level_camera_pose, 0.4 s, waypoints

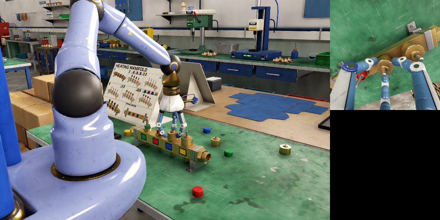R 17 408 1017, 1 100 0, -22 1 -98, 38, tips 0 -28 147, 22 13 146, -23 14 147. Base. Camera 506, -1 30 95, 100 3 0
R504602504501600500478501402038t500500500i500500500m500500500 B500500500

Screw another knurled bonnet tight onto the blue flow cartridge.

R504602504500600500546500411045t500497500i503502500m497502500
